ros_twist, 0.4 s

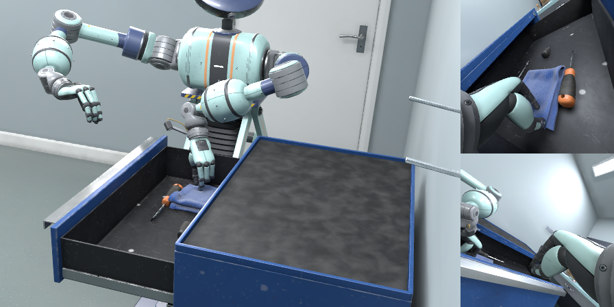R 574 -217 227, 30 64 -71, 31 64 70, 0, tips 15 41 124, 22 51 126, 4 50 125, -12 51 122. L 473 64 27, 0 1 -100, -77 -64 -1, 10, tips 15 -29 124, 15 -64 125, 7 -44 74, -10 -40 66. Camera 1979 574 779, -89 -25 -38, -29 96 6

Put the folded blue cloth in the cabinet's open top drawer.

right_twist: {linear: {x: 0.000, y: 0.000, z: 0.000}, angular: {x: 0.00, y: 0.00, z: 0.00}}
right_gripper: {position: 0.000}
right_thumb: {thumb_x: 0.000, thumb_y: 0.000, thumb_z: 0.000}
right_index: {index_x: 0.000, index_y: 0.000, index_z: 0.000}
right_middle: {middle_x: 0.000, middle_y: 0.000, middle_z: 0.000}
right_ring: {ring_x: 0.000, ring_y: 0.000, ring_z: 0.000}
left_twist: {linear: {x: 0.003, y: 0.003, z: -0.003}, angular: {x: 0.00, y: 0.00, z: 0.00}}
left_gripper: {position: 0.005}
left_thumb: {thumb_x: -0.002, thumb_y: -0.010, thumb_z: -0.002}
left_index: {index_x: 0.001, index_y: 0.009, index_z: -0.001}
left_middle: {middle_x: 0.000, middle_y: 0.000, middle_z: 0.000}
left_ring: {ring_x: 0.000, ring_y: 0.000, ring_z: 0.000}
